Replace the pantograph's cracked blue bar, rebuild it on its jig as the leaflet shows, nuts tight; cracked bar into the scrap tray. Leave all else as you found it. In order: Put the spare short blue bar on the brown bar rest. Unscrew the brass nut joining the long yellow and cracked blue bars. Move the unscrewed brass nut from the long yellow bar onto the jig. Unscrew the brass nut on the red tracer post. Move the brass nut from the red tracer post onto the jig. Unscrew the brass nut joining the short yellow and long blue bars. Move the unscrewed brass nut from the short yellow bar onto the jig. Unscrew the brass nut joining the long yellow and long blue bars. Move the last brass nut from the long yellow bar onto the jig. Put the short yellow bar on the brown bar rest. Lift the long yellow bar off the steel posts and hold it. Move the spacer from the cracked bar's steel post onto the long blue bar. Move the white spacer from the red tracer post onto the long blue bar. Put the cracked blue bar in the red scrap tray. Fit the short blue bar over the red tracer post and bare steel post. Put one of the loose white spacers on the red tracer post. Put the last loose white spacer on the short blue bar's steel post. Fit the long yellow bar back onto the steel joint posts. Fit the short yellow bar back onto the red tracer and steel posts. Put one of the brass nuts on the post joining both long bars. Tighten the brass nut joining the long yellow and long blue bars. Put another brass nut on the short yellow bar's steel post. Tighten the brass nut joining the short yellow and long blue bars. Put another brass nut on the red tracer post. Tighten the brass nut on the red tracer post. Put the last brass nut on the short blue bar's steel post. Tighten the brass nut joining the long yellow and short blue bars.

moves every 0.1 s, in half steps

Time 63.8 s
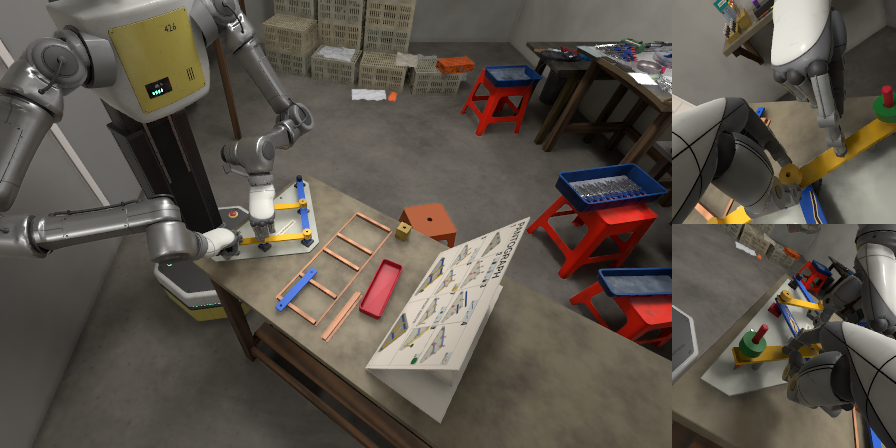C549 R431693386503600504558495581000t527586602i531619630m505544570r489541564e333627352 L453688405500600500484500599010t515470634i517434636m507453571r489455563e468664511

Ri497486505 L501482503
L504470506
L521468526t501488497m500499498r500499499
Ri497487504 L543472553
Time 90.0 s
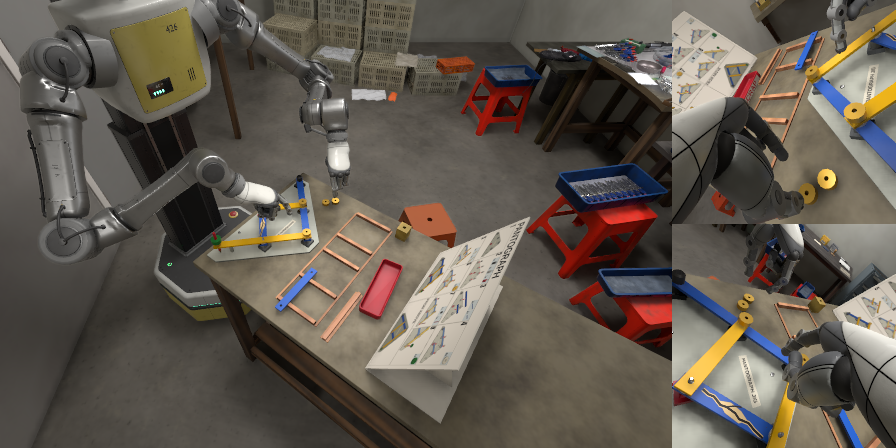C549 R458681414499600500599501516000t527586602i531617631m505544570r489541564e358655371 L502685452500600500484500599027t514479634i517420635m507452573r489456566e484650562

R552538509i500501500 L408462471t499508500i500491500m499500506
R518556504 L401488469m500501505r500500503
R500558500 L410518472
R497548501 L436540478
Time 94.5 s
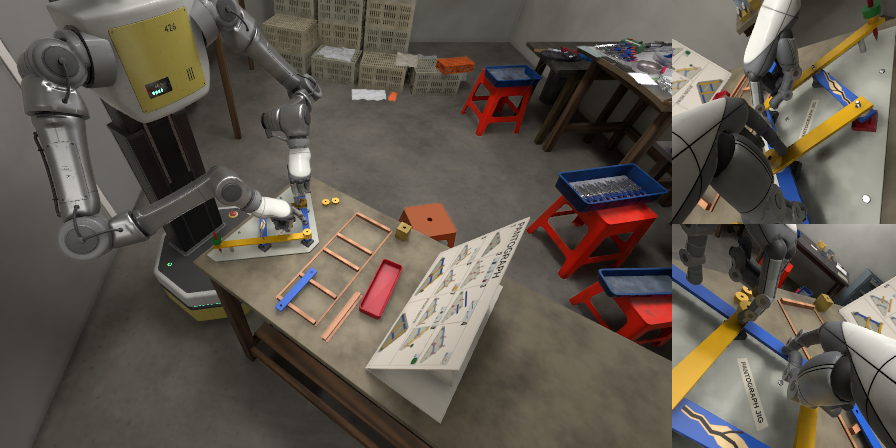C549 R466695416505600501599495516000t527586602i531619631m505544570r489541564e359661377 L475690448500600500484500599037t512487634i518415635m507453580r489457571e474661557

Ri499493502 L534500499i498495500
L532500511i498499500
L525500519i498502500
Ri499493502 L514500526
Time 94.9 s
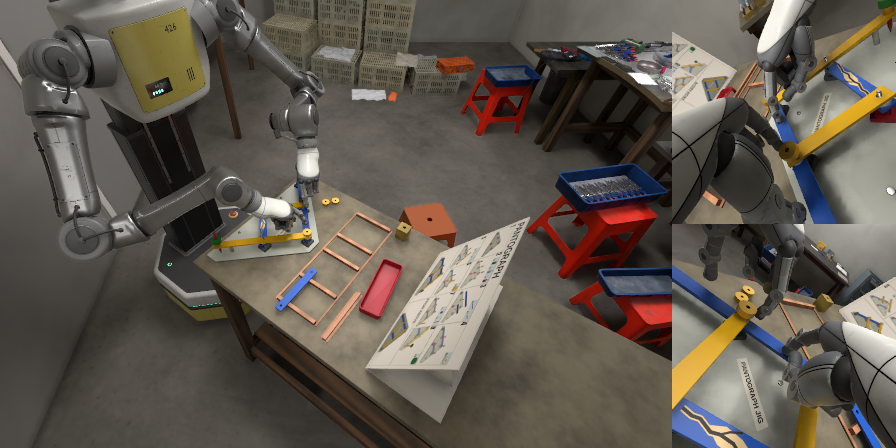C549 R466695416505600501599495517000t527586602i531619631m505544570r489541564e359661377 L481690449500600500484500599041t512487634i516406635m507453580r489457571e477659559

Ri499493502 L504500527i499504500
L494500525i500505500
Ri499492503 L482498521i500506500
Ri499491503 L472500514i501506500
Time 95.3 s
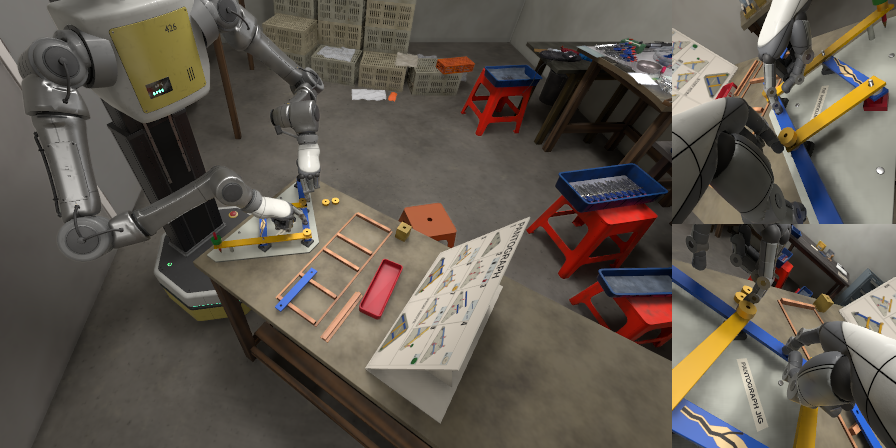C549 R466695416505600501599495517000t527586602i531619630m505544570r489541564e359661377 L481690454500600500484500599040t512487634i514409635m507453580r489457571e475658565

L468500502i502505500
L467500491
Ri499491503 L475500481i502498500
L483500475i501496501
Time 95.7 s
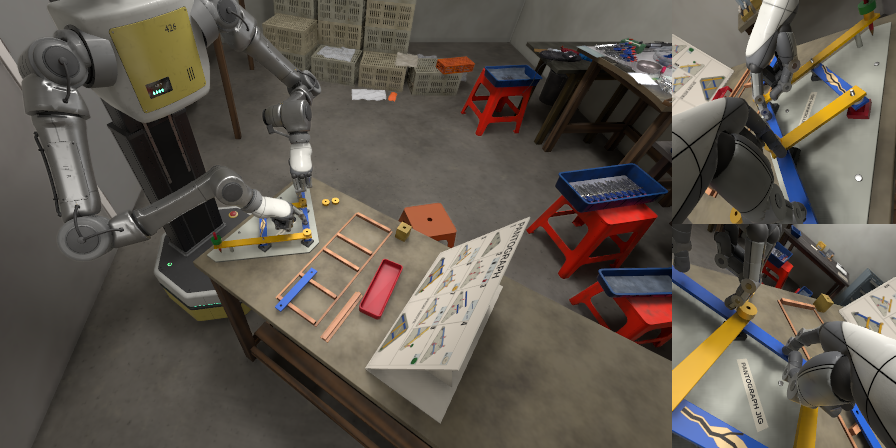C549 R466695416505600501599495516000t527586602i531619630m505544570r489541564e359661377 L475690453500600500484500599036t512487634i516417635m507453580r489457571e473661563

L494500473i501494501
Ri499490504 L507500473i500493501
L519500475i500494500
Ri499490504 L529500476i499493500
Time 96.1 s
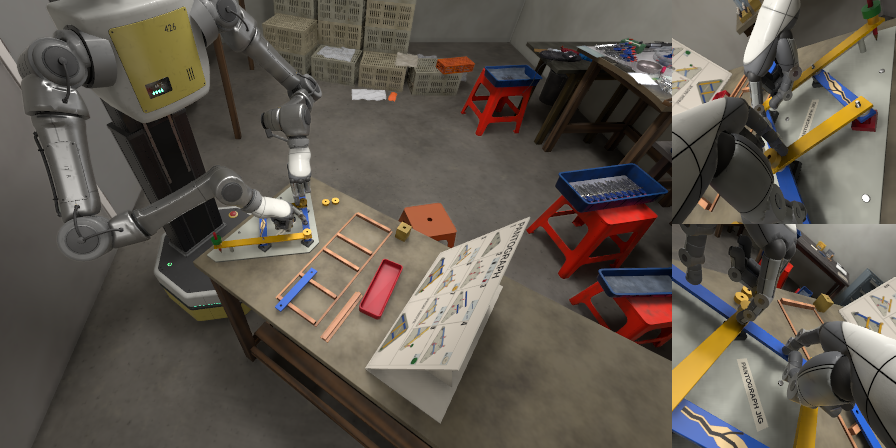C549 R466695416505600501599495516000t527586602i531619631m505544570r489541564e359661377 L475690448500600500484500599037t512487634i519413636m507453580r489457571e474662557

L530500481i498494499
L516500491i498498499
Li499502500
hold
